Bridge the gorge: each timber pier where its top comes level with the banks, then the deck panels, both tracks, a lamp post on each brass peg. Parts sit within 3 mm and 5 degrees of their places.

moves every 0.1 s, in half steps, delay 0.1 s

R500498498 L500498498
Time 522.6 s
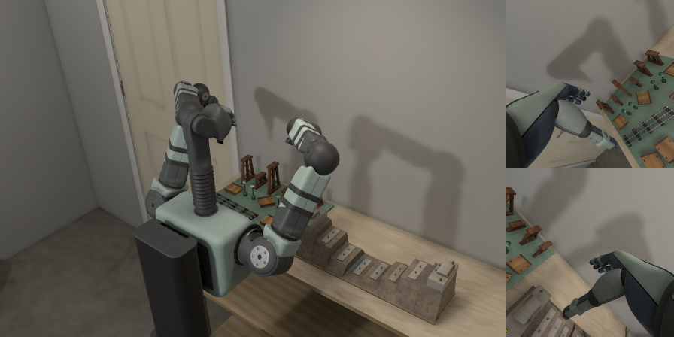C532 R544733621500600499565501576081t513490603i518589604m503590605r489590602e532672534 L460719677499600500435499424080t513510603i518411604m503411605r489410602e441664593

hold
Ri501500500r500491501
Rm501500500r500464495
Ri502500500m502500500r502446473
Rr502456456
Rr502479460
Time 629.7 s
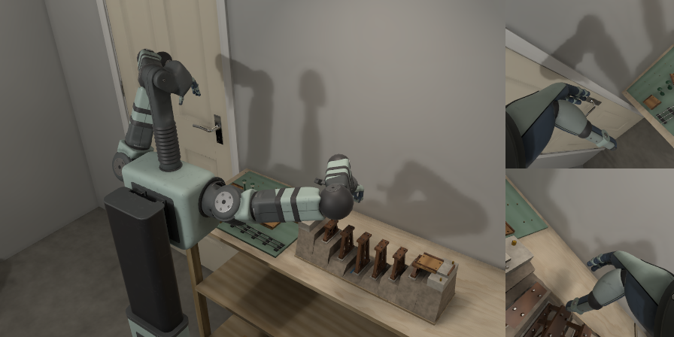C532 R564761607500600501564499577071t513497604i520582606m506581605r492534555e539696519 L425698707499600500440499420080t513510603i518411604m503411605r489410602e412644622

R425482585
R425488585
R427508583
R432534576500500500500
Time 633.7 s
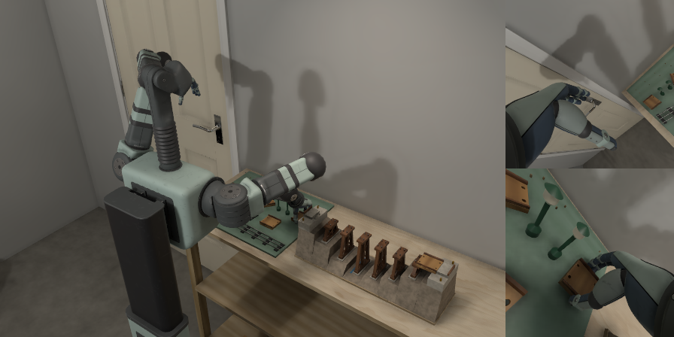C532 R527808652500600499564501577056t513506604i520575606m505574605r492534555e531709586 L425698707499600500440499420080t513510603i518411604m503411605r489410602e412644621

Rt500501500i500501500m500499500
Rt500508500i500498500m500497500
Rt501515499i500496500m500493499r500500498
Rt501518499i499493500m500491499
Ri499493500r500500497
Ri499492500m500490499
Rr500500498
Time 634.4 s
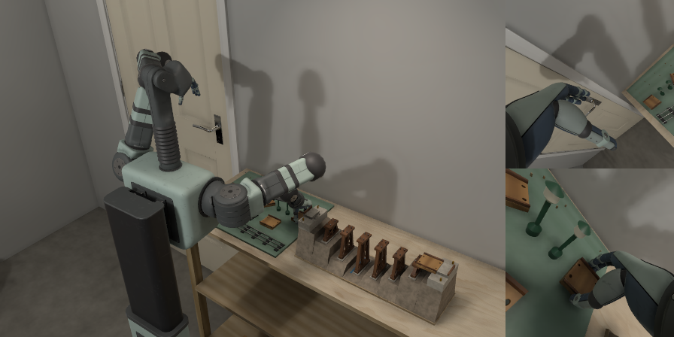C532 R527808652500600499564501577053t513508605i520574605m506574605r492534552e531710586 L425698707499600500440499420080t513510603i518411604m503411605r489410602e412644621

R500496498r500500498
R501476496i500492500r500500498
R507452493
R522426485t501517498r500500498
R539412474e525446450
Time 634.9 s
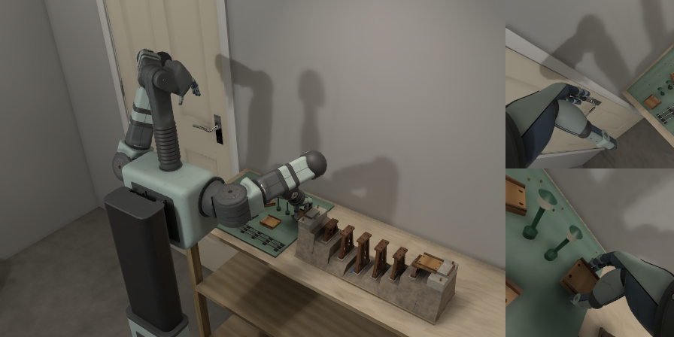C532 R528803651500600499564501577053t513508605i520573606m506573605r492534550e532706585 L425698707499600500440499420080t513510603i518411604m503411605r489410602e412644621

R548404469
R550406469r500501499
R552404469
R552408469
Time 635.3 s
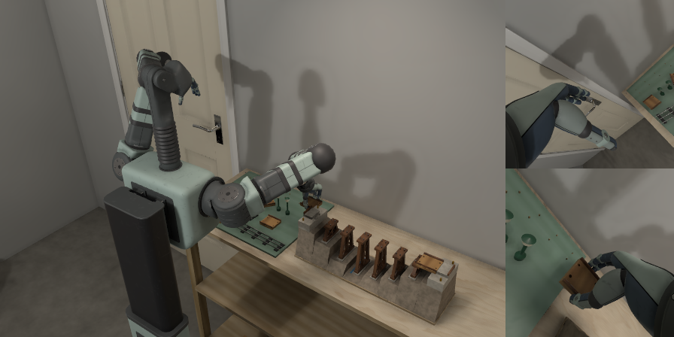C532 R538784645500600500564500577053t513508605i520573606m506573605r492534548e536694572 L425698707499600500440499420080t513510603i518411604m503411605r489410602e412643621

R561420459
R570438448r500501499
R578464437e519502417
R583486430e519518417
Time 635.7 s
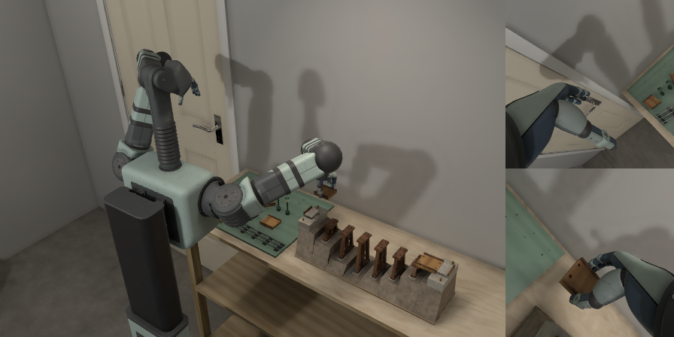C532 R551768637500600499564501577053t513508605i520573606m506573605r492535548e539685557 L425698707499600500440499420080t513510603i518411604m503411605r489410602e412643621

R582500422
R576502421500500498500
R572500420
R569496416
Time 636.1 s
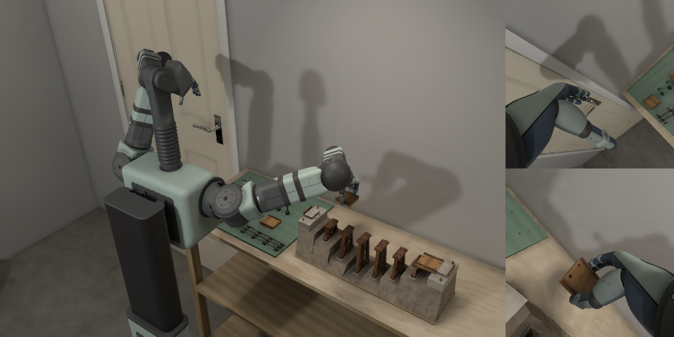C532 R568766621500600500564500577053t513508605i520573606m506573605r492536547e542689539 L425698706499600500440499420080t513510603i518411604m503411605r489410602e412644621

R564494410
R560494409
R558496405
R553496404
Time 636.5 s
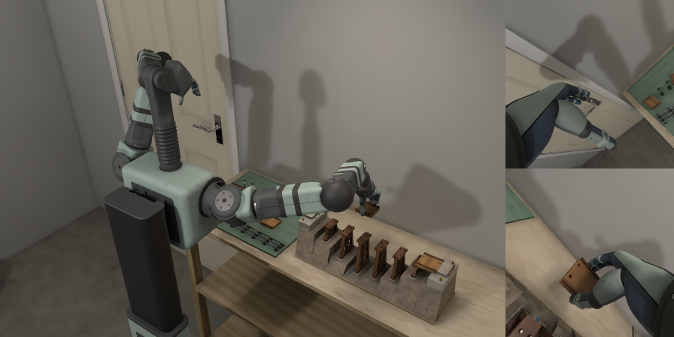C532 R583765603501600500564500577053t513508605i520573606m506573605r492536547e540695523 L425698706499600500440499420080t513510603i518411604m503411605r489410602e412644621

R549494404
R545490403
R543488401
R538484398
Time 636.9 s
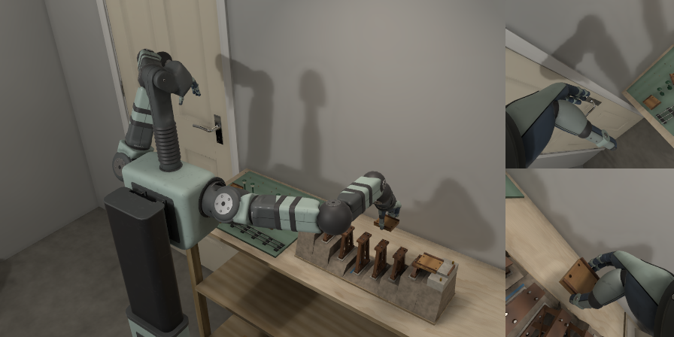C532 R594764582501600500564499577053t513508605i520573606m506573605r492536547e537703510 L425698706499600500440499420080t513510603i518411604m503411605r489410602e412644622

R536480398
R533482403
R524500422
R515520445
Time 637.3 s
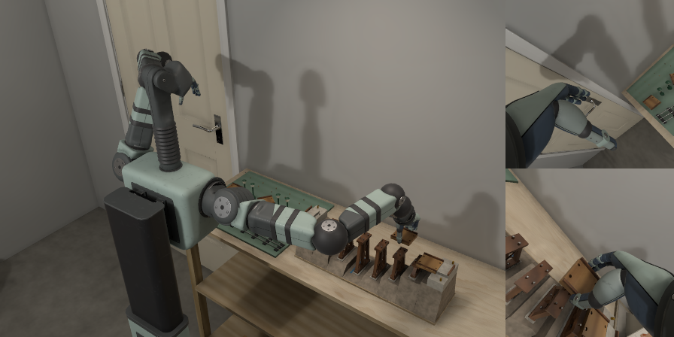C532 R603761561501600500564499577053t513508605i520573606m506573605r492536547e534712503 L425698706499600500440499420080t513510603i518411604m503411605r489410602e412644622

R508524469
R500518488
R498510498
R496504501
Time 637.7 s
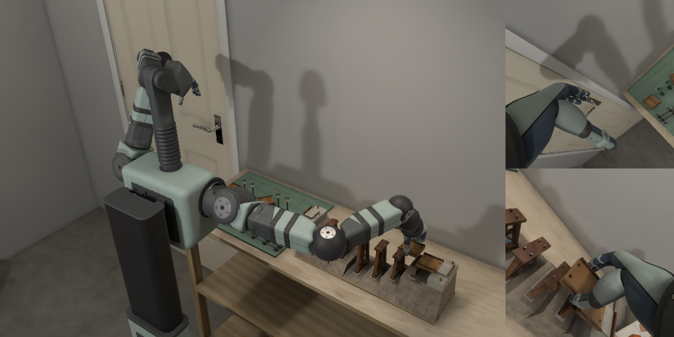C532 R605765553501600500564499577053t513508605i520573606m506573605r492536547e533715501 L425698706499600500440499420080t513510603i518411604m503411605r489410602e412644622

R496500499
hold
hold
hold
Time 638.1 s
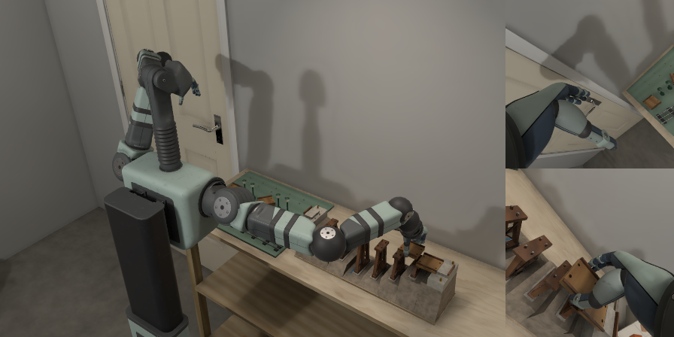C532 R605766553501600499564499577053t513508605i520573606m506573605r492536547e533715501 L425698706499600500440499420080t513510603i518411604m503411605r489410602e412644622

hold
R496496501
R494496503
hold
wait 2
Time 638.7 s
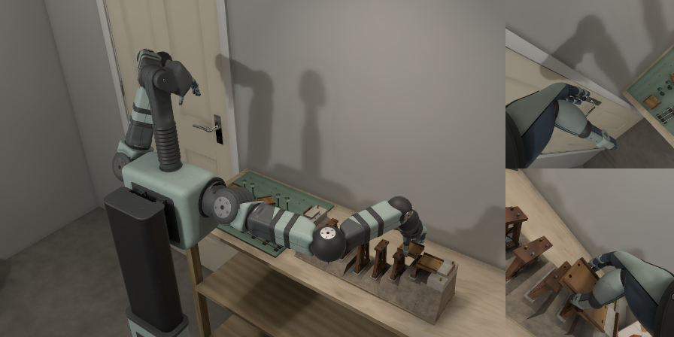C532 R605766553501600499564499577053t513508605i520573606m506573605r492536547e533715501 L425698706499600500440499420080t513510603i518411604m503411605r489410602e412644622

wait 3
R494498497
R491502493502498500500
R493506493
R495506497
R496506499
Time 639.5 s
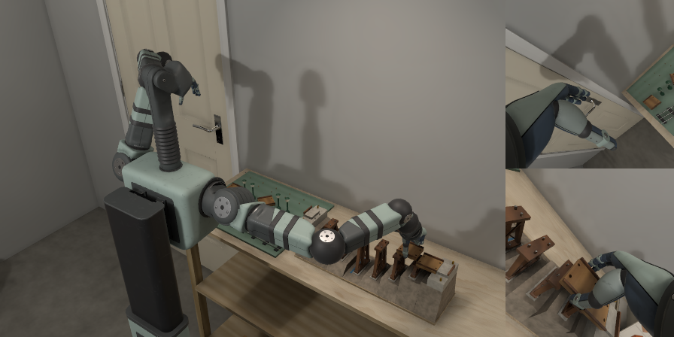C532 R605767552502600500563499577053t513508605i520573606m506573605r492536547e532717501 L425698706499600500440499420080t513510603i518411604m503411605r489410602e412644622

R496508499
R498510498
R498510498
R496508499500500500500
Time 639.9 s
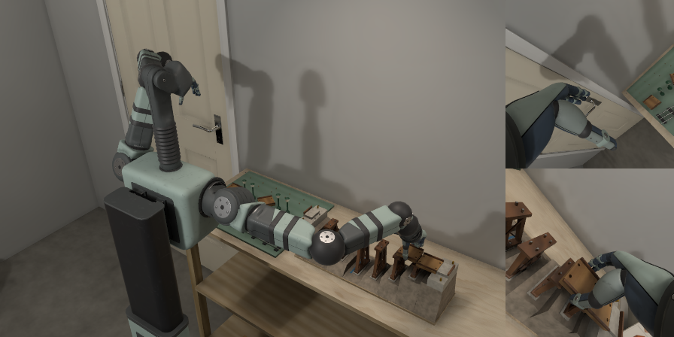C532 R605769552501600500563499577053t513508605i520573606m506573605r492536547e532718501 L425698707499600500440499420080t513510603i518411604m503411605r489410602e412644622

R496510499
R496506499
hold
hold
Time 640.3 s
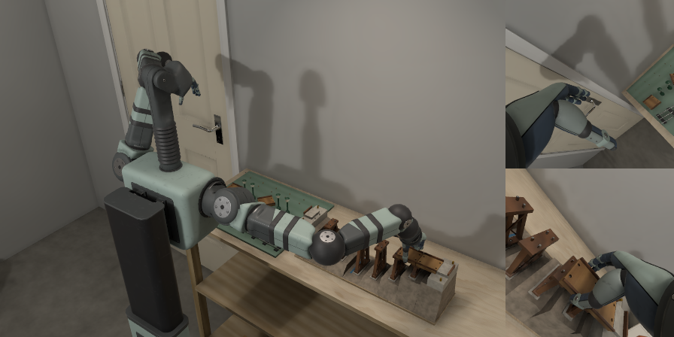C532 R605771552501600500563499577053t513508605i520573606m506573605r492536547e532718500 L425698706499600500440499420080t513510603i518411604m503411605r489410602e412644622

hold
Rt500508500i500496500m499495500
Rt500500501i500500501m500499500
Rt500499500i500501500m500501500
R496500499
Rt500500499i500501500m500501500
Rt500499500i500501500m500501500
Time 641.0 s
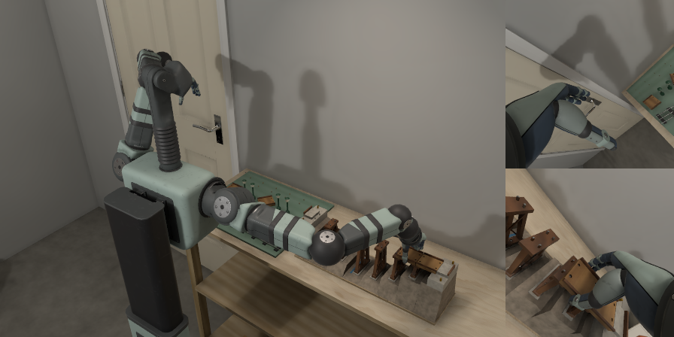C532 R605772552501600500563499577057t513506605i520575606m506575606r492536547e532718500 L425698706499600500440499420080t513510603i518411604m503411605r489410602e412644622

Rt500495500i500505500m500505500
Rt500491500i500508500m500508500r500499504
Ri500506500m500506500r500498505
Rt500496500i500502500r500499506
